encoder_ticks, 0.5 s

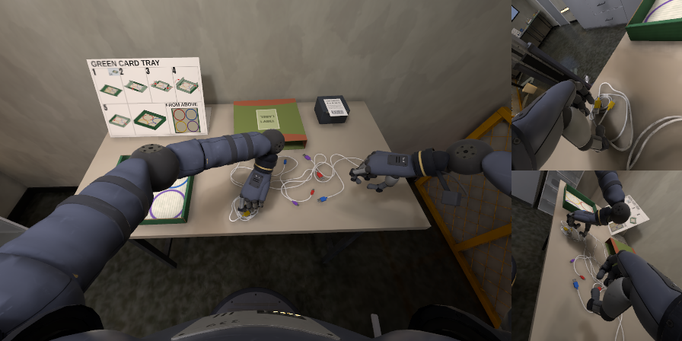R joints 54 82 -74 109 123 -42 -64, 434 -299 959, 7 16 -98, 39 90 17, 8, tips 17 30 106, 18 64 108, 6 43 74, -10 40 66, -21 39 60. L joints 66 -1 -95 56 91 -104 -148, 449 16 834, 1 0 -100, 88 -47 0, 27, tips 16 -18 107, 16 -76 108, 7 -43 74, -10 -40 66, -22 -39 60. Torso joints 762. Base. Head 0 54. Camera 123 -1 1464, 58 0 -81, 0 -100 0
2661,2984,1203,3287,3443,1572,1315,8,17,30,106,18,64,108,6,43,74,-10,40,66,-21,39,60,2798,2041,966,2683,3086,860,365,27,16,-18,107,16,-76,108,7,-43,74,-10,-40,66,-22,-39,60,762,0,0,2048,2048,2666

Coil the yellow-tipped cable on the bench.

2660,2984,1202,3286,3444,1573,1314,8,18,31,107,18,64,107,6,43,74,-10,41,65,-21,40,60,2732,2281,1114,2885,3200,1104,930,30,15,-16,108,15,-78,108,7,-43,74,-10,-40,66,-21,-39,59,763,0,0,2048,2048,2666
